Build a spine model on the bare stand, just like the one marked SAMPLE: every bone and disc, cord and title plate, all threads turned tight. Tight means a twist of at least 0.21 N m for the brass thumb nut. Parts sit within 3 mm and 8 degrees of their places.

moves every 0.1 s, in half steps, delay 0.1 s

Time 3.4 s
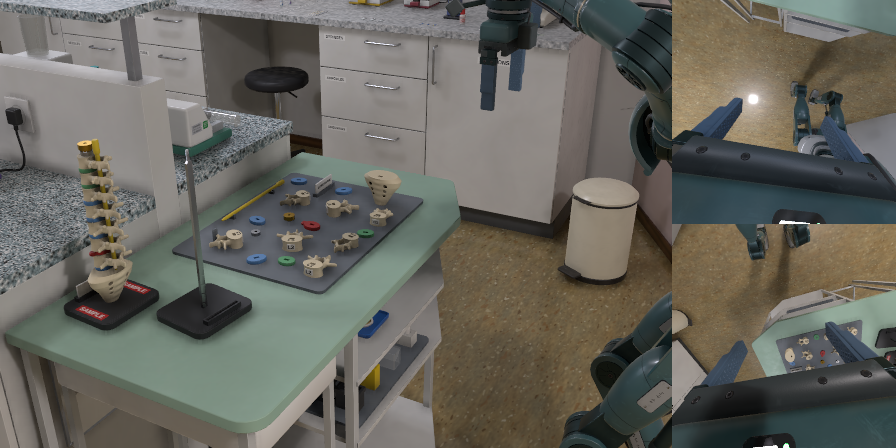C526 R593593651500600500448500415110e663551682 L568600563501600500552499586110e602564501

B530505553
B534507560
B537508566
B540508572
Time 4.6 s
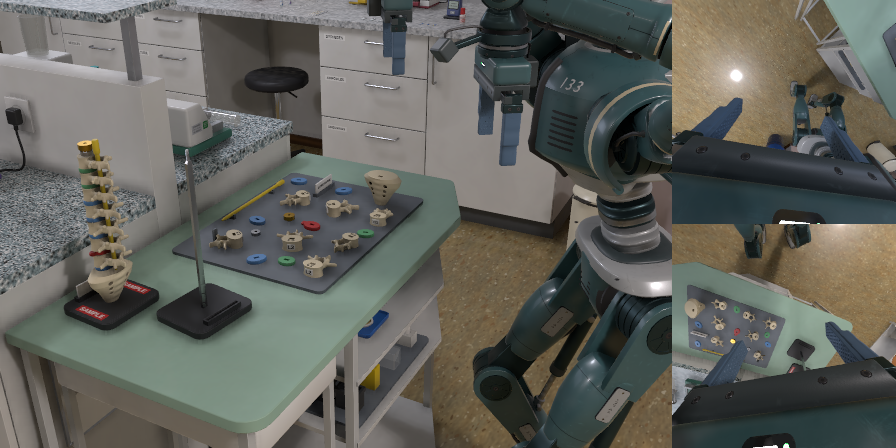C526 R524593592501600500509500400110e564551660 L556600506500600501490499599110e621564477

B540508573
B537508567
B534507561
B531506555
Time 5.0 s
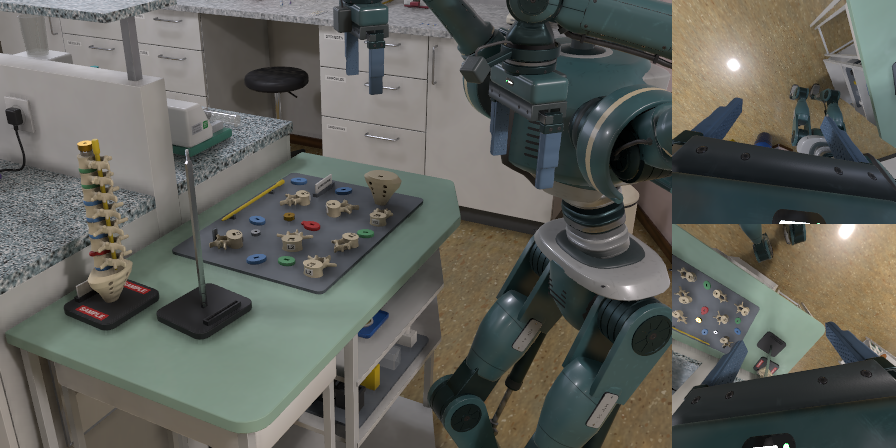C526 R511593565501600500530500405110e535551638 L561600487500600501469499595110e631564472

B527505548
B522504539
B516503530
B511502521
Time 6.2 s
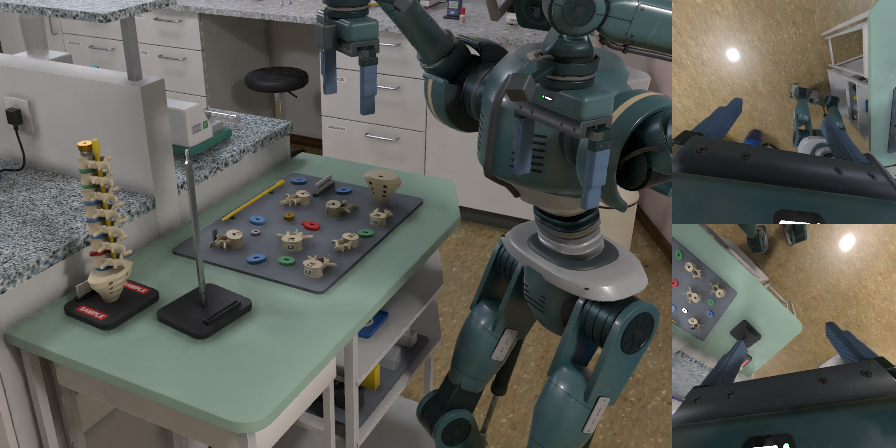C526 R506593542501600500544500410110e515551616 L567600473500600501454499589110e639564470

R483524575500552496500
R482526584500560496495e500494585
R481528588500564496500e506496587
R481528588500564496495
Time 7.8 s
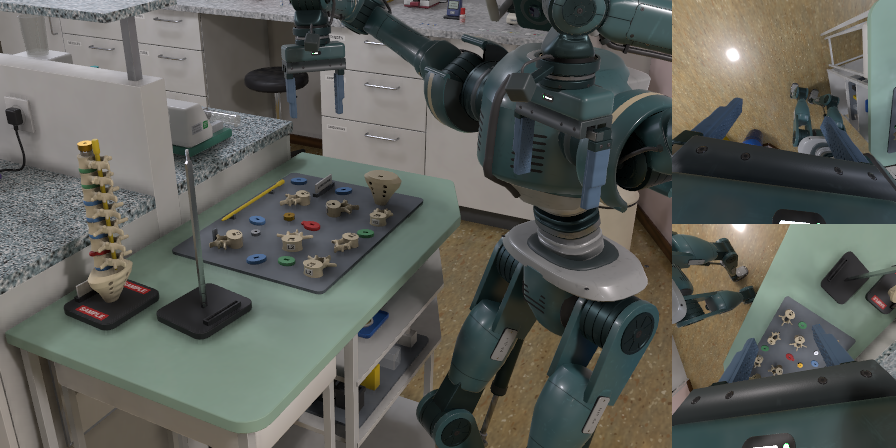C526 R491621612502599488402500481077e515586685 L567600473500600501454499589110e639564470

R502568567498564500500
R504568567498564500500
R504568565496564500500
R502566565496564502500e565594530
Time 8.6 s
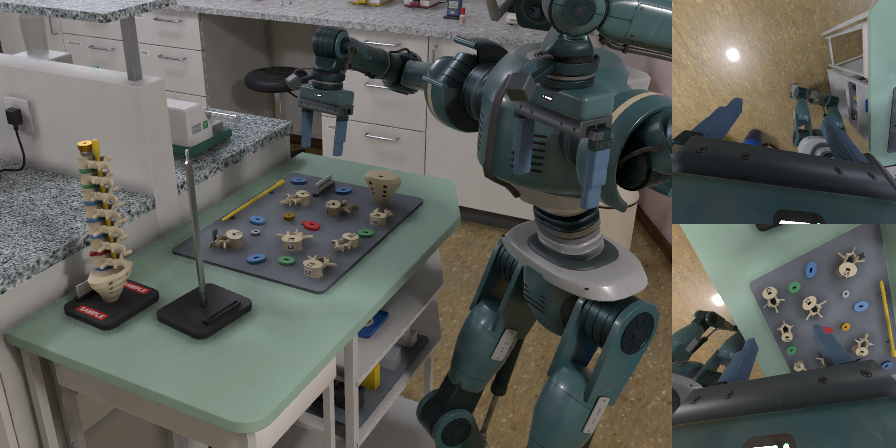C526 R492650641488598487428501569077e540625702 L567600473500600501454499589110e639564470

R502568569500564502500e586532508
R504566567500564504500e581534499
R504566567500564504500e577532495
R502566567500562504500e569526492
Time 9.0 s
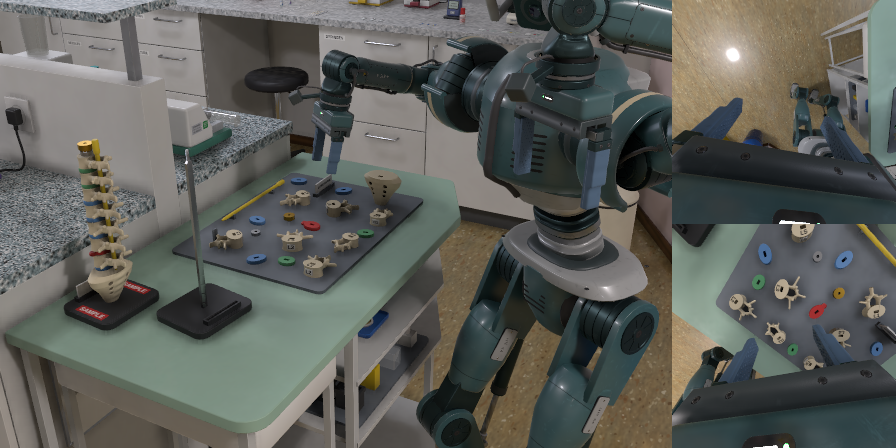C526 R493665656481598493469500595077e558633704 L567600473500600501454499589110e639564470

R502566567500562504500e560524489
R503564563500560504500e550522488
R504554553500552502500e537506494
R503542543502540502500e524484503
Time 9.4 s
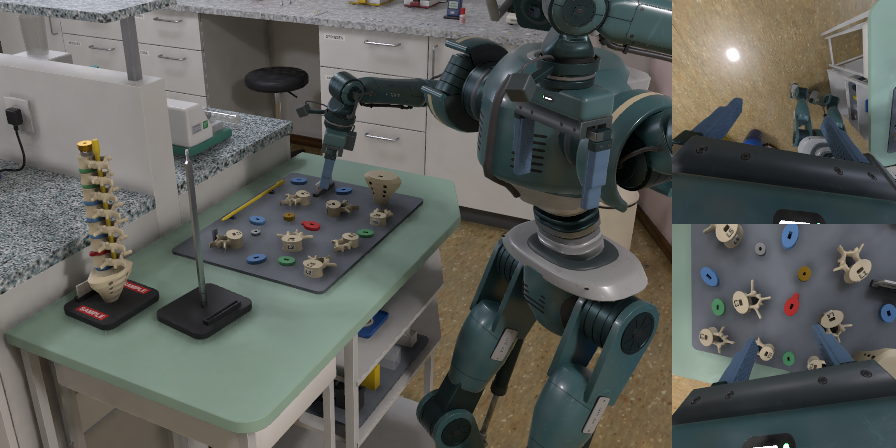C526 R493679670477597502513501599077e571638702 L567600473500600501454499589110e639564470

R502528530502528502500
R502518516502516502500
R499508508500508500500
hold
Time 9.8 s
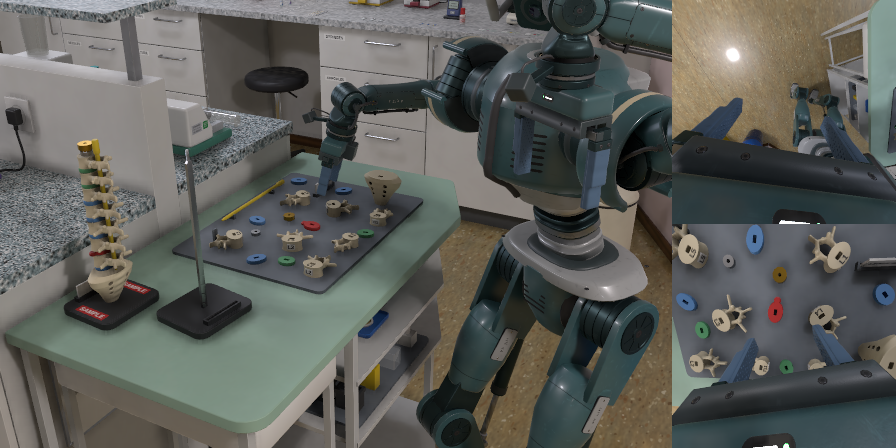C526 R494684675477597508531500595077e575636702 L567600473500600501454499589110e639564470

hold
hold
B499500495
B498498482
B497496465
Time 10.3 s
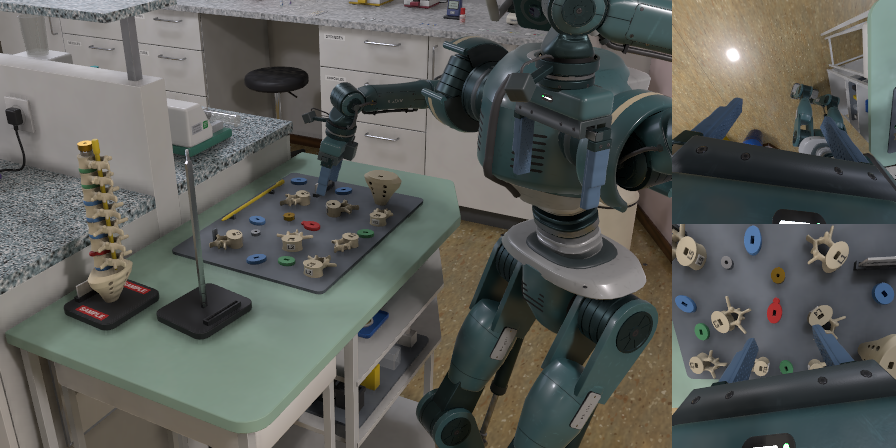C526 R494684676477597508532500595077e575636702 L567600474500600501455499589110e639564470

B496495449
B495494439
B495494435
B495495440
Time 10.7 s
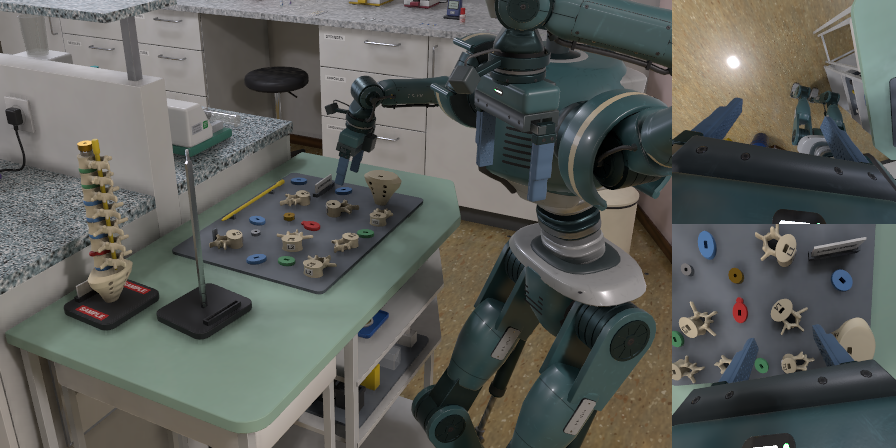C526 R508684692478597511545500590077e592636707 L552600482500600501467499595110e624564468

B496495449
B497496464
B498498482
hold
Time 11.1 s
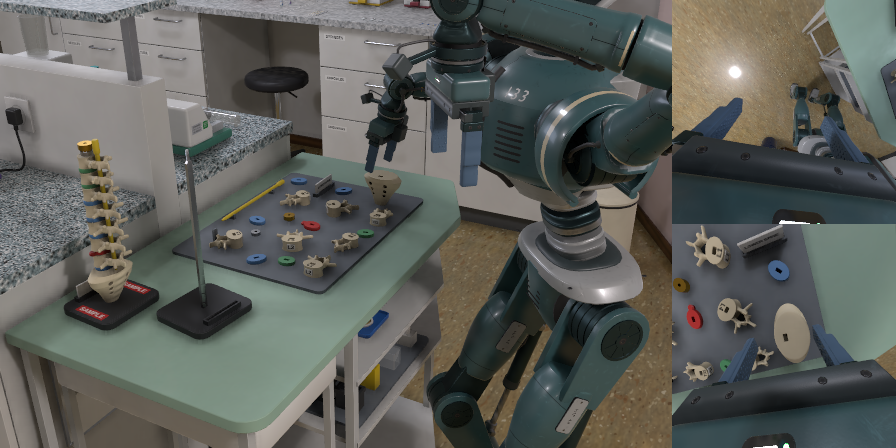C526 R526684708480597514558500582077e612636710 L538600493501600501482500598110e606564469

hold
hold
hold
hold
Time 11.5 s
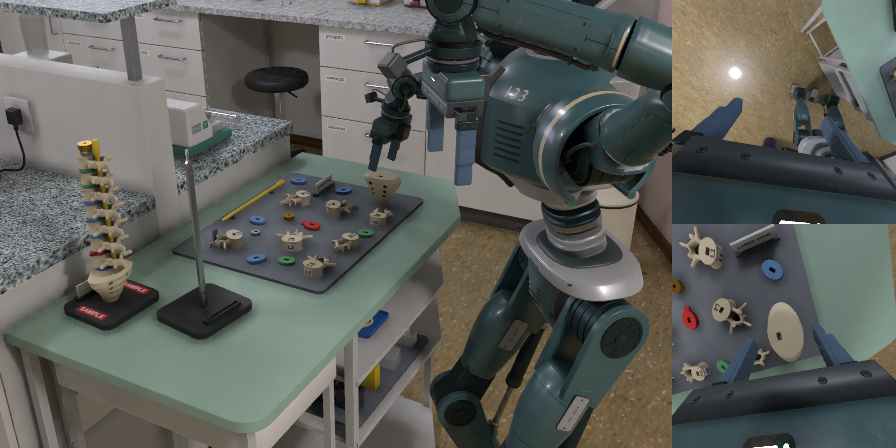C526 R527684708480597514558500581077e613636710 L538600494501600501483499599110e606564469

hold
hold
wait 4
R500518500500500500495e502486504
R500536500500500500492e499478508
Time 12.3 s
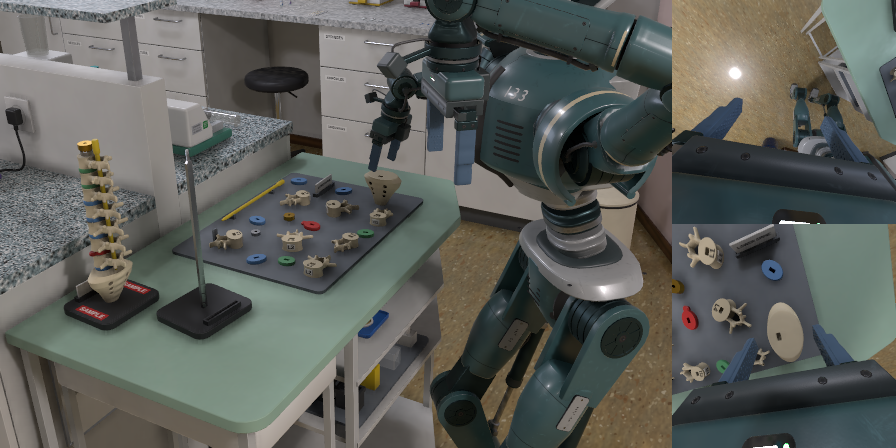C526 R527684709480597514558500581077e613636710 L538600494501600501483499599110e606564469

R500544500e497484508
R500540500
R500530500
R500518498e495486505
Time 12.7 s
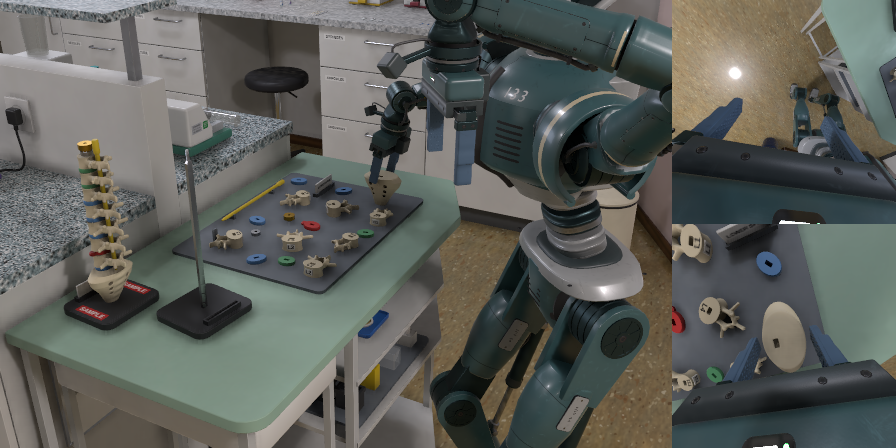C526 R528693708480597514558500581069e613633711 L537600494501600501483499599110e606565469

R500508500e498490504
Re498494502
R500500500
R500500500500500500485
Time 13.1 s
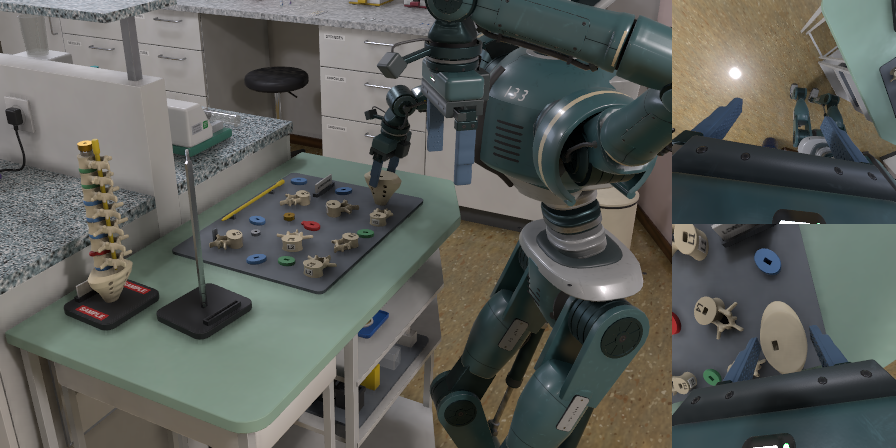C526 R528695709480597514558500581069e612632712 L538600494501600501483499599110e606564469

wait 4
R500500500500500500497
R500500500500500500497
hold
hold
R498480498
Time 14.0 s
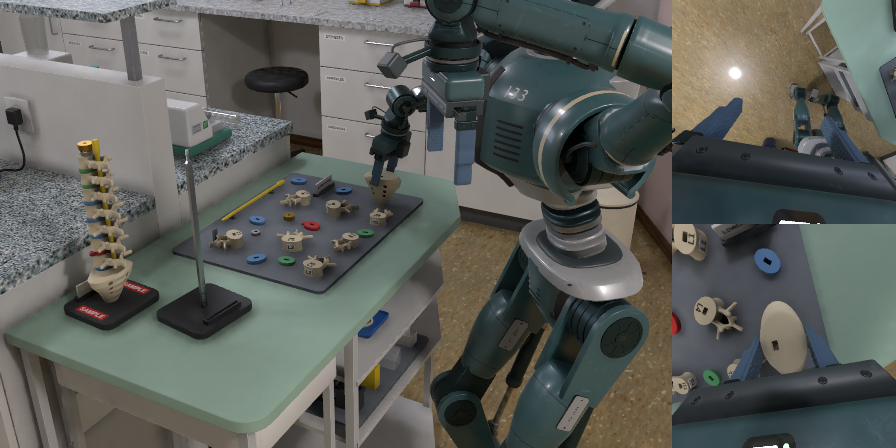C526 R528695709480597514558500581056e612631712 L538600494501600501483499599110e606564469

R495458495500498500500
R482442482500492500500e485492510
R468432466500484500500e464496516
R448424447500474500500e436488527
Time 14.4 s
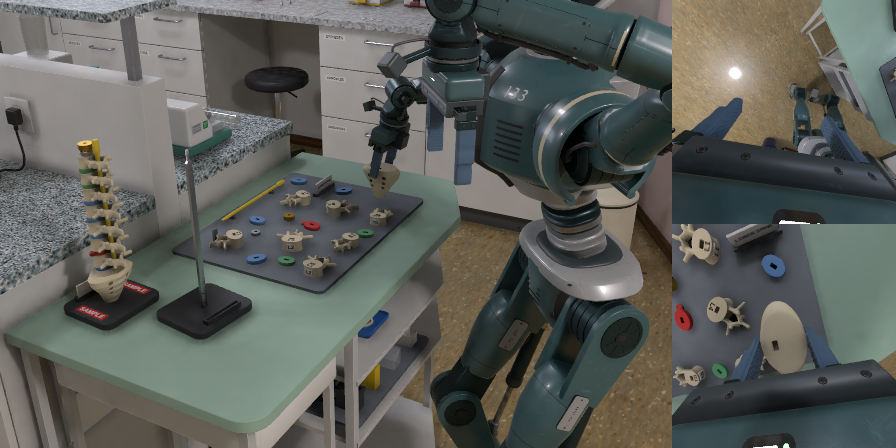C526 R526687707480597513556500583056e611630713 L538600494501600501483499599110e606564469

R433420434500466500500e411476534
R428420427500464500500e396470532
R426420427500464500500
R426422427500464500500
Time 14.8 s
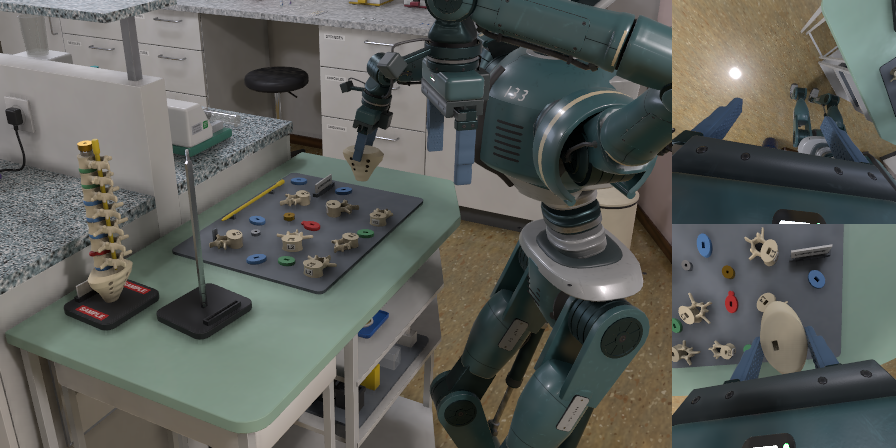C526 R513671693478597509536500593056e594626719 L538600494501600501483499599110e606564469

R426422427500464500500
R428420427500466500500
R426418427500464502500
R426420427500464502500
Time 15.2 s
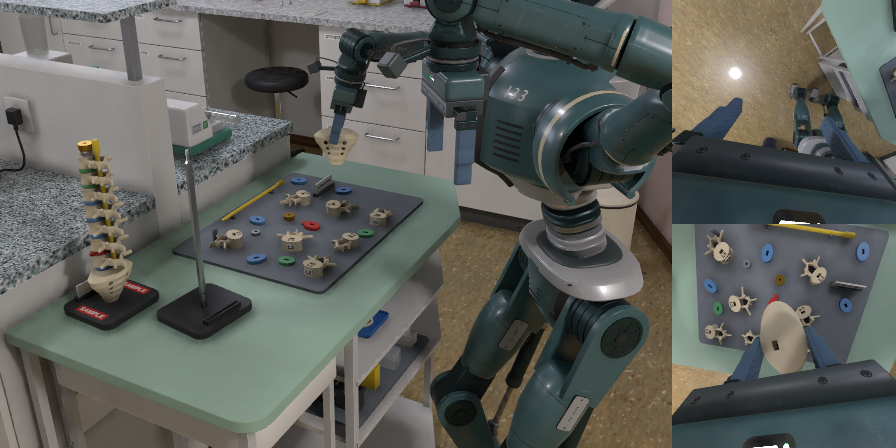C526 R497654678477597503511500599056e569614721 L537600494501600501483499599110e606564469

R428422427500464502500
R426418427500464500500e408430457
R428418427500464500500e417428450
R428420427500464502500e424432443
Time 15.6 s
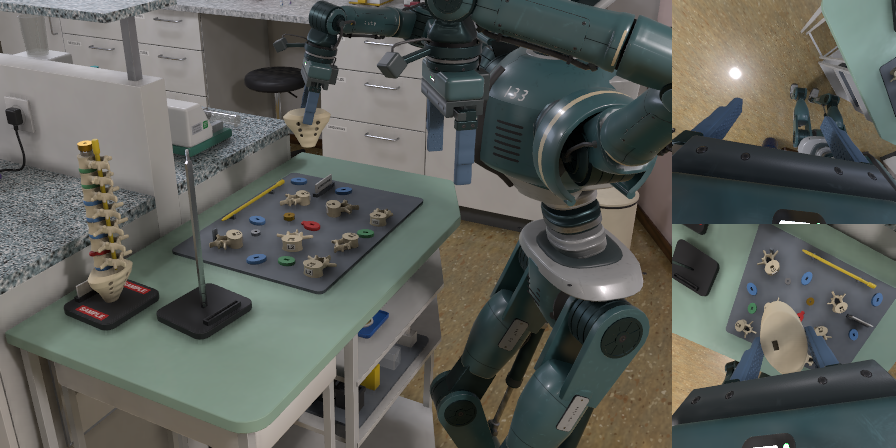C526 R481637662477597496484500599056e548599714 L538600494501600501483499599110e606564469

R428420427500464502500e429438435
R428422429500466502500
R432424431500468502500
R441434441500472502500
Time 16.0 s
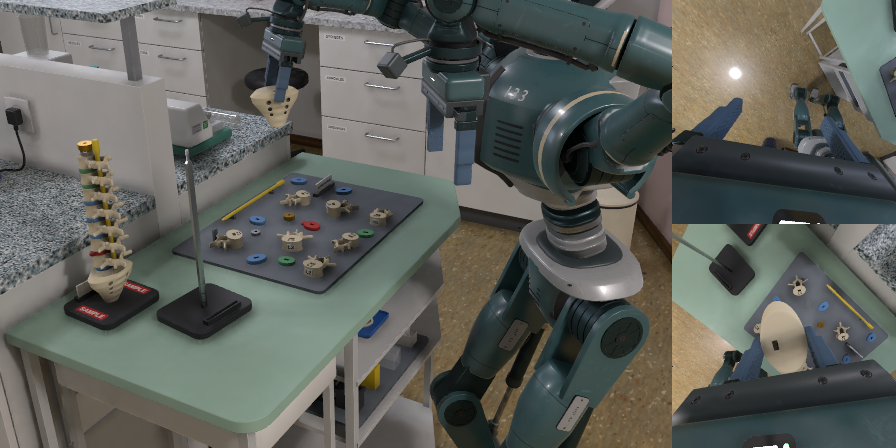C526 R466620646479597490459500591056e533585700 L538600494501600501483499599110e606564469

R453448452500476500500
R468466468500484500500
R480480482500492502500
R491490493500496502500
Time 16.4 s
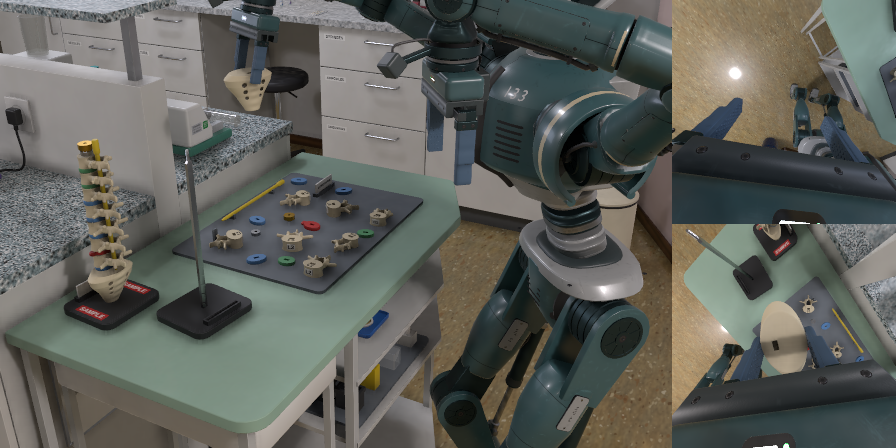C526 R456609635481597486443501582056e523579686 L537600494501600501483499599110e606564469

hold
hold
hold
B500501505
B501502517
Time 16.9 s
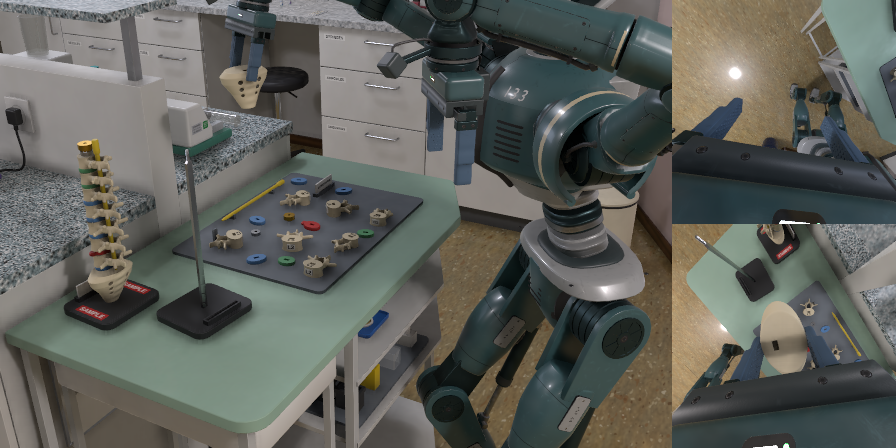C526 R454608634481597486441500581056e522579685 L538600494501600501483499599110e606564469

B503503535
B504505551
B505506561
B505507564
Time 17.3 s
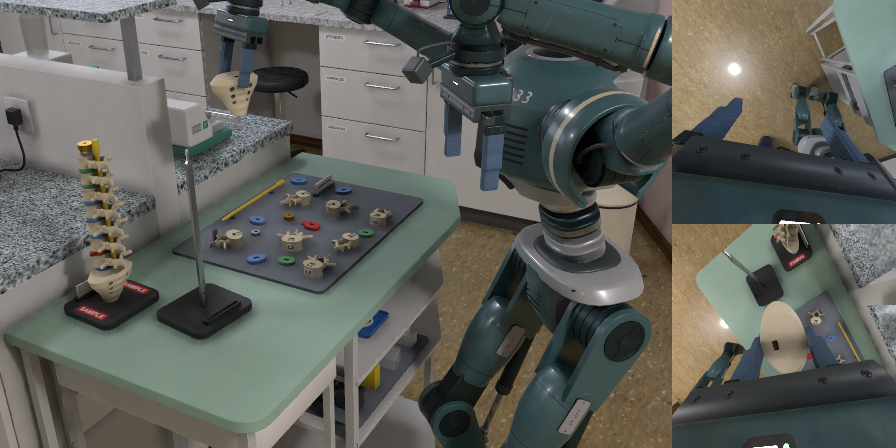C526 R450608619482597484434500575056e513579676 L546600487501600501474499597110e616564468

B504506561
B503505551
B503504537
B502502519
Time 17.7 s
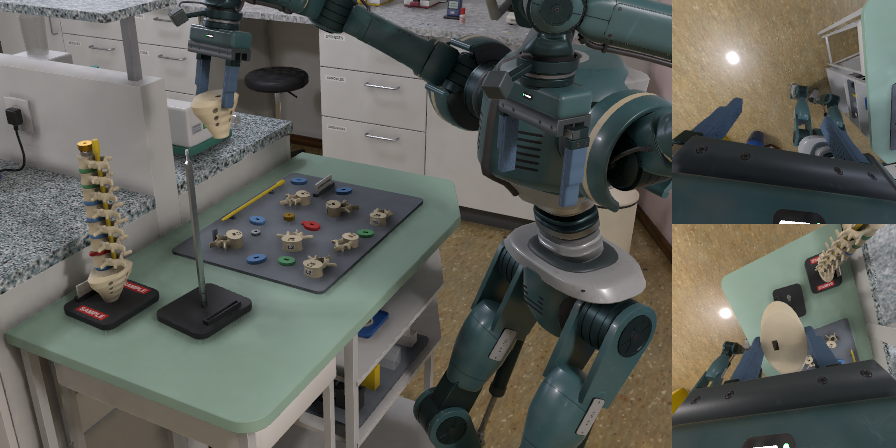C526 R447608588485597481422500562056e498579655 L564600475500600501457499590110e636565470

hold
hold
hold
hold
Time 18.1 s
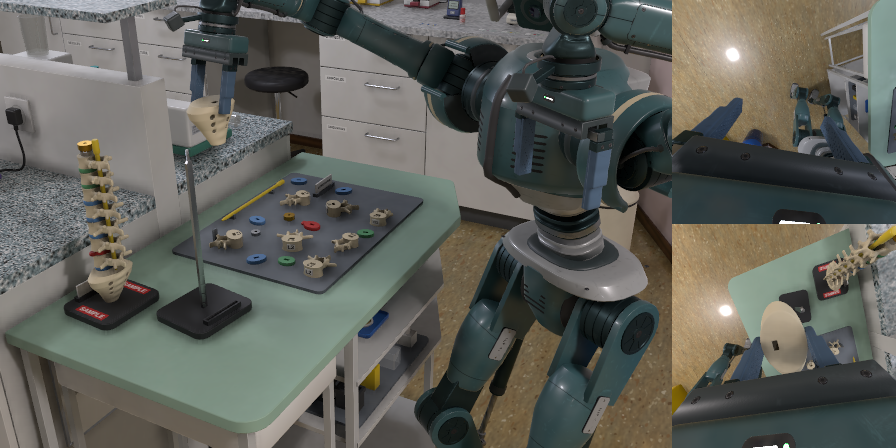C526 R446608583486597481420500560056e496579651 L567600474500600501454499589110e640564470

hold
hold
hold
hold
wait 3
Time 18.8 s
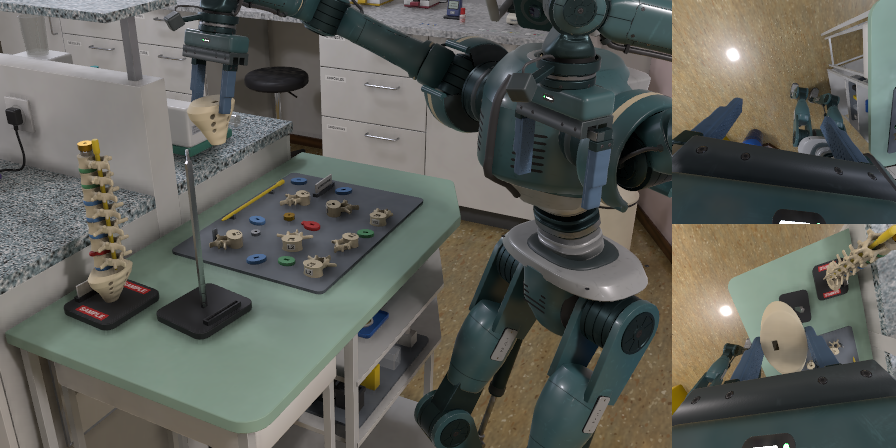C526 R446608582486597481420500560056e496579651 L567600473500600501454499589110e640564470

hold
R488500501
R471500503
R459502503
R455502503500502500500
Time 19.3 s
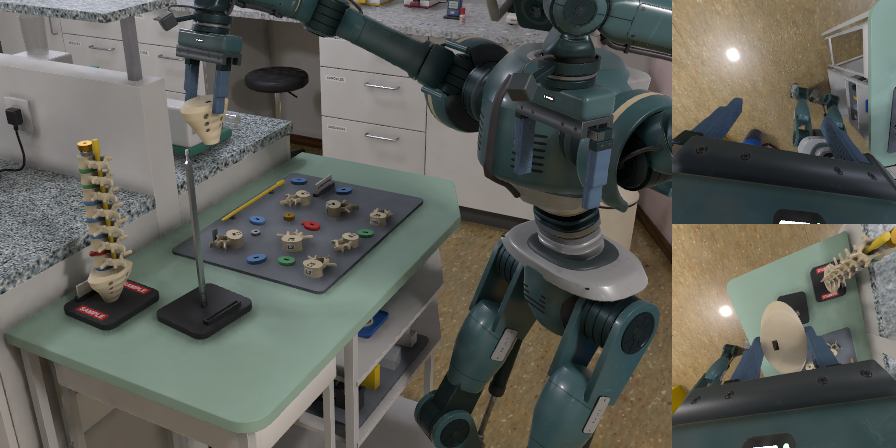C526 R442608583486597481420500560056e495579650 L567600474500600501454499589110e640564470

R455500505
R459502503
R470504502
R482506502
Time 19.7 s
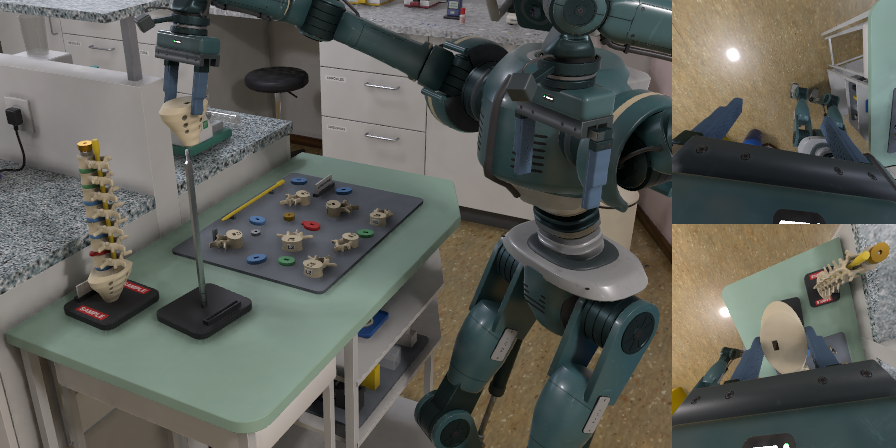C526 R433609583486597481420501561056e493579644 L567600474500600501454499589110e640564470

R494508501
R498510500500502502500
R500510500
R500510500
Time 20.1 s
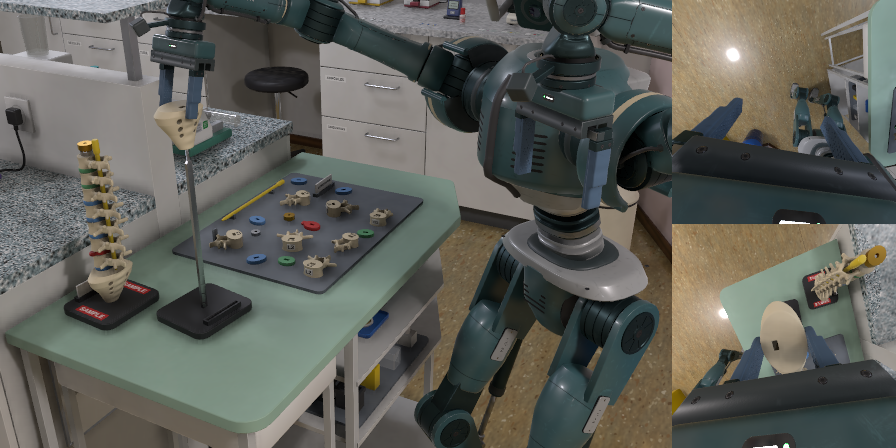C526 R432611584485597481421500561056e493580643 L567600474500600501454499589110e640564470

hold
hold
hold
R502510500
R502524500
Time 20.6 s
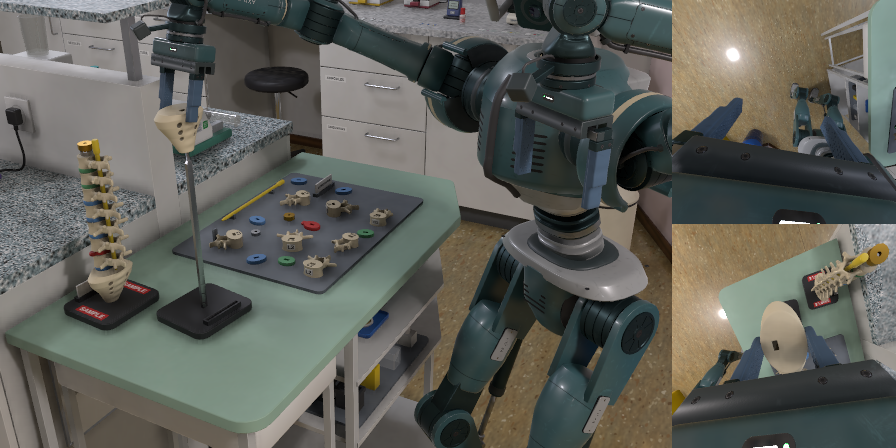C526 R432612584485597481421500561056e493581643 L567600473500600501454499589110e640564470

R500540500
R498552500
R498564500
R500572500496500502500
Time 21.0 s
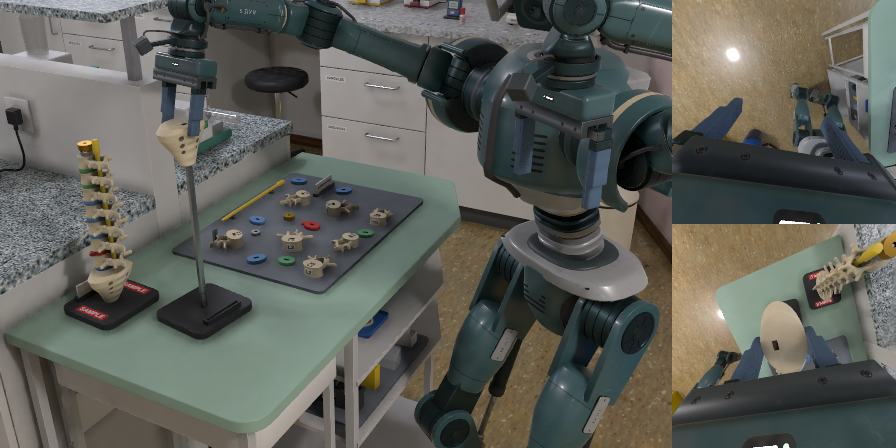C526 R432620584485597481421500561056e492584646 L567600474500600501454499589110e640564470

R498572500489500509500
R498566498482500514500
R498560498476500519500
R496554496471500523500e519534565
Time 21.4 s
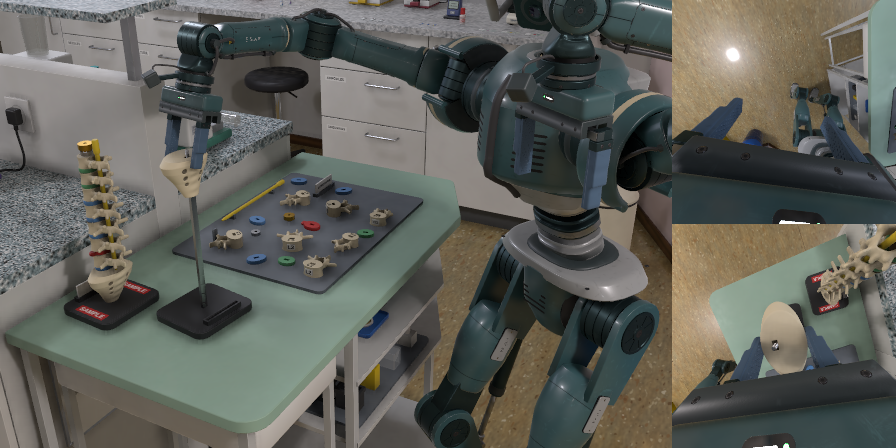C526 R432635583480594474421500561057e492592654 L567600473500600501454499589110e640564470

R496548496469500523500
R496546496469498523500
R498550496473498521500
R498558498480500518500
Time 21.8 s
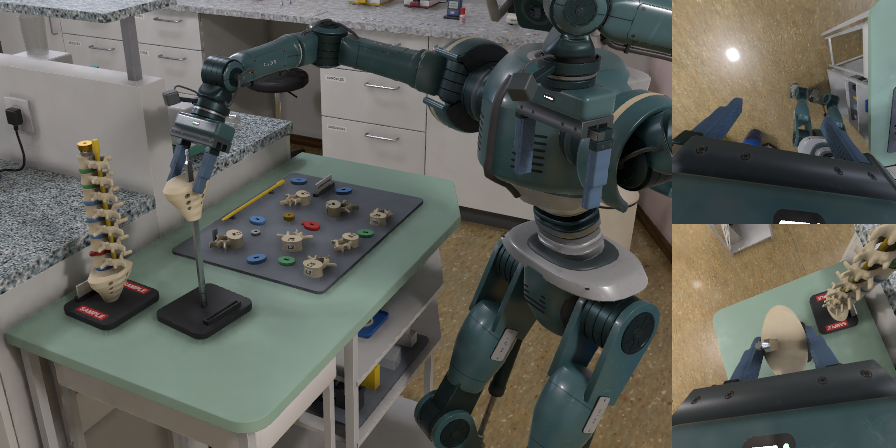C526 R431646583466582455421500561057e496600667 L567600474500600501454499589110e640565470

R498574498487500511500
R498588498
R498596500
R498596500
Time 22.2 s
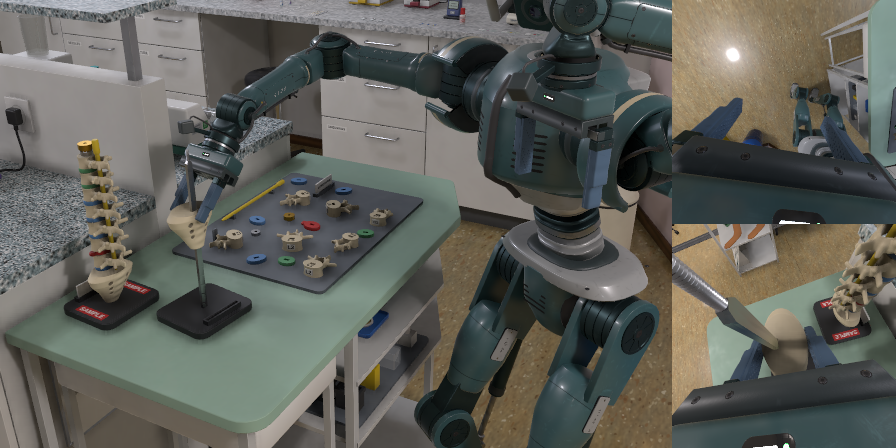C526 R431661583459574447421500561056e498607672 L567600474500600501454499589110e640564470

R498596500e488526480
R498594498e487524476
R498582498
R498562500
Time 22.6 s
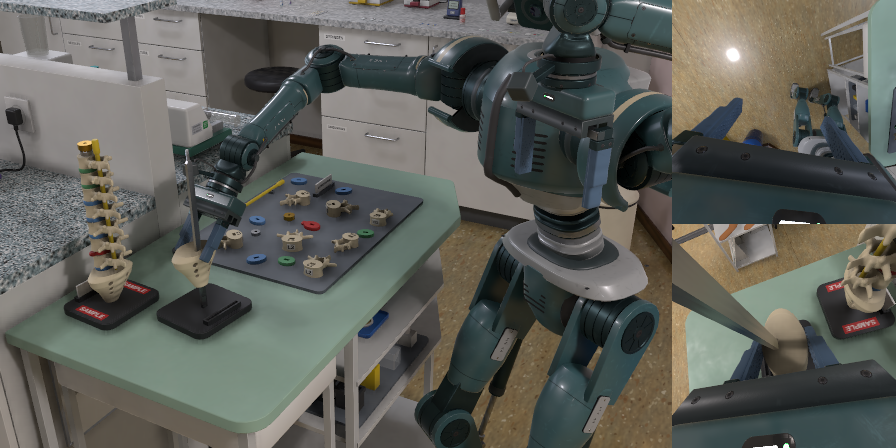C526 R431682583459574446420500561056e496613668 L567600474500600501454499589110e640564470

R498538500
R496520500
R496508498
hold
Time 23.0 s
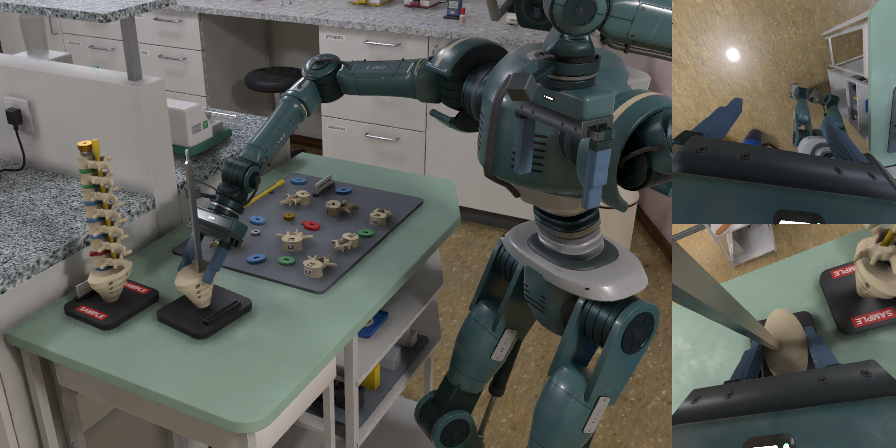C526 R431691583459574446420500561056e495617666 L567600474500600501454499589110e640564470

hold
R496502500
R496504500
hold
hold
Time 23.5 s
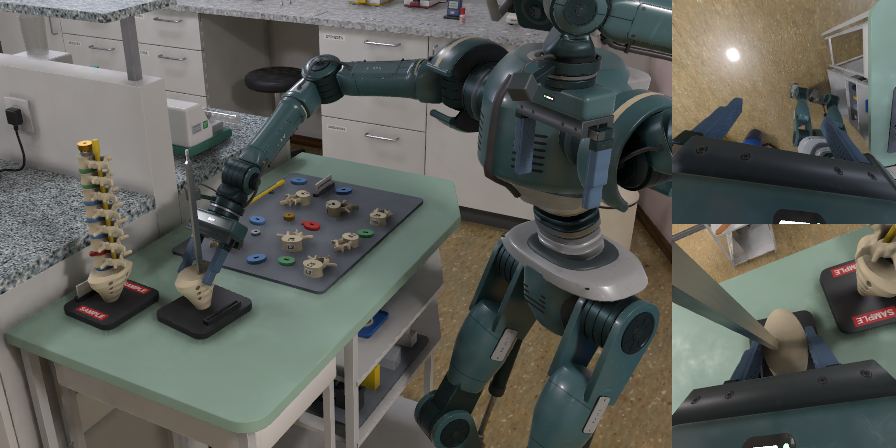C526 R431692583460574446420501561056e495617665 L568600474500600501454499589110e640564470

R496500498502502500513
hold
R498502500
hold
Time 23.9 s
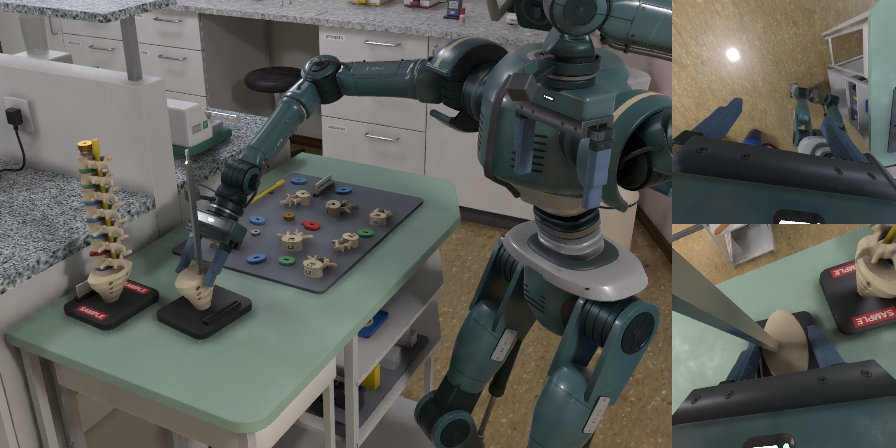C526 R431692582459574447421500561069e494617665 L567600473500600501454499589110e640564470

R504498504
R512486514
R521468527
R530450538
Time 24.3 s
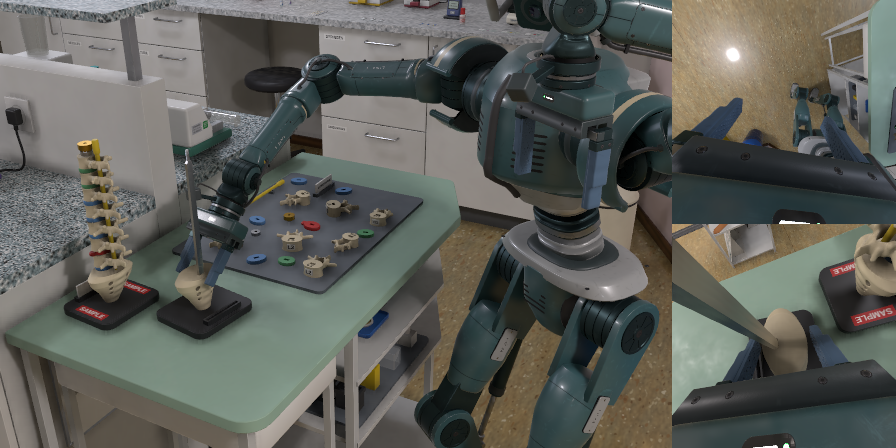C526 R432692583459574447421500561069e495617667 L567600473500600501454499589110e640564470

R533440544
R534440550
R531446558
R526468574
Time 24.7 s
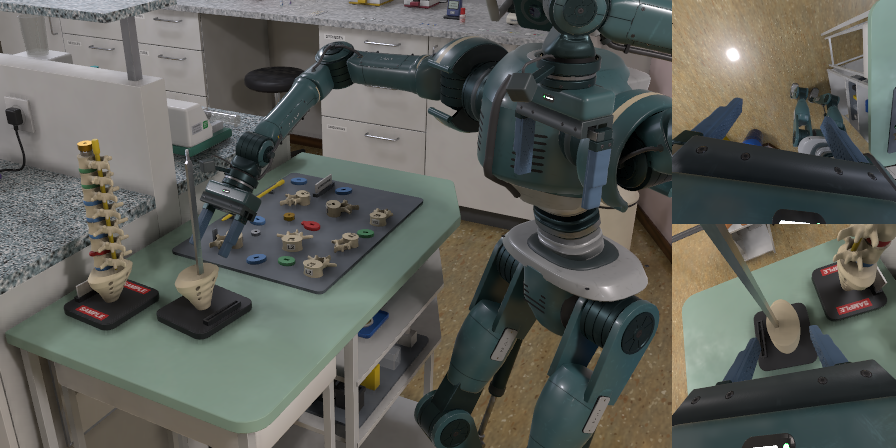C526 R438680593459574447421500561069e503613679 L567600473500600501454499589110e640564470

R519492591
R518516607498502500500
R515528615
R514534620500502500500
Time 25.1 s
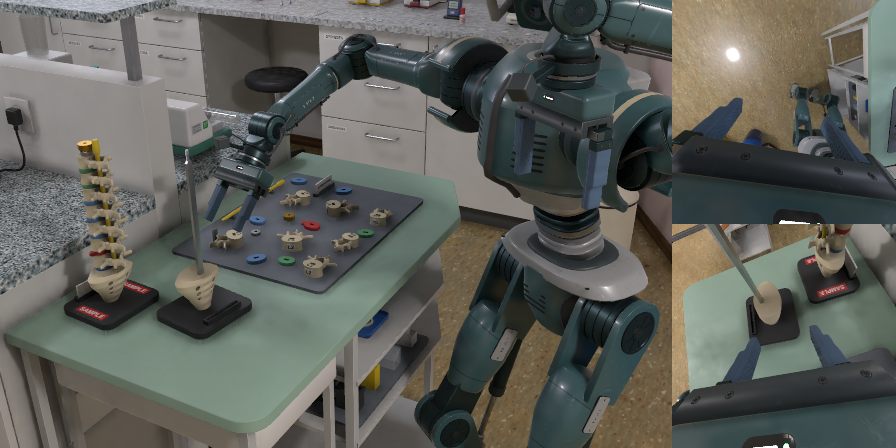C526 R443677612458574447421500562069e516612692 L567600473500600501454499589110e640564470

R512536620500502500497
R512536618
R512534620e548502522
R514534618502502500500e542508519 Le500502500
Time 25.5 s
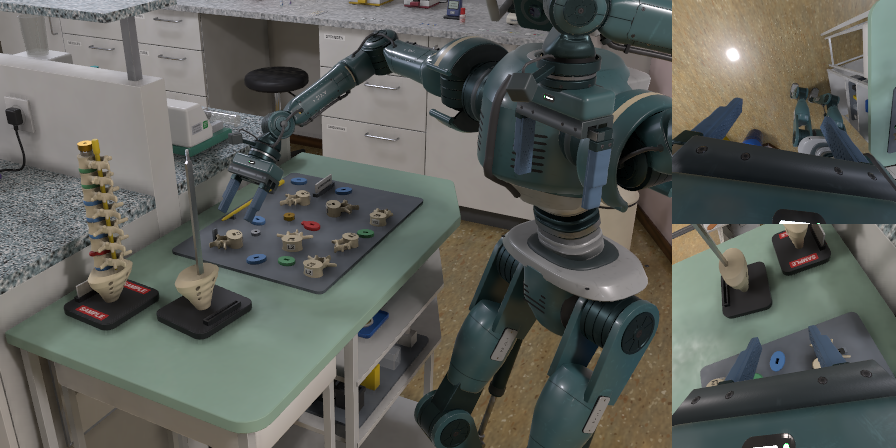C526 R445684637458574448422500563066e529612699 L567600473500600501454499589110e640564470

R512534618e537510512
R513534614500502500500
R513534608
R511528594
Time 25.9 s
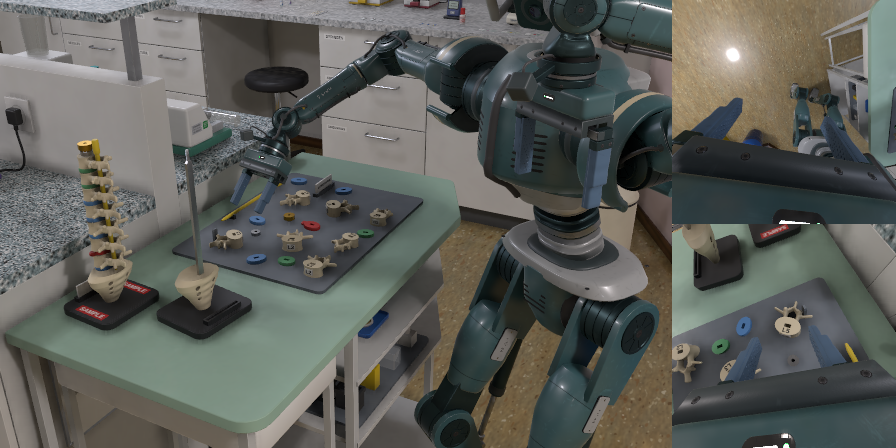C526 R448691663457574449423500564066e537613703 L567600474500600501454499589110e640564470

R507520573
R504514549e494496497
R502508530e494492497
R500504514e492494499
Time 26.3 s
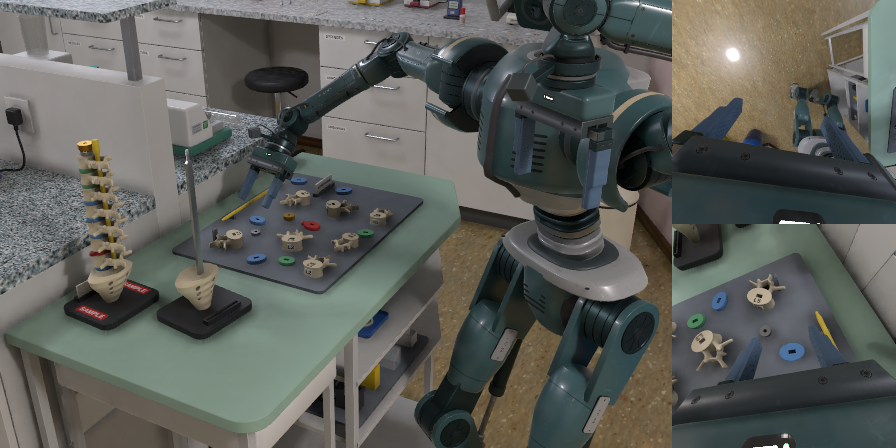C526 R450696679457574449424500564066e537614703 L567600474500600501454499589110e640564470

R500502504500502500500
hold
hold
hold
